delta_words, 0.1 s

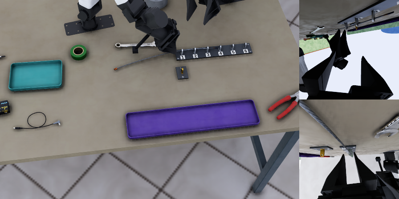R 104 1209 994, 78 63 5, -16 12 98, 27. L 192 1134 1078, -55 20 -81, 74 -34 -58, 75. Camera 1244, 1 84 54, 100 -1 0

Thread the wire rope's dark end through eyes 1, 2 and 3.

R left 3 up 2 away 1 tipaway 0 open 11 L right 0
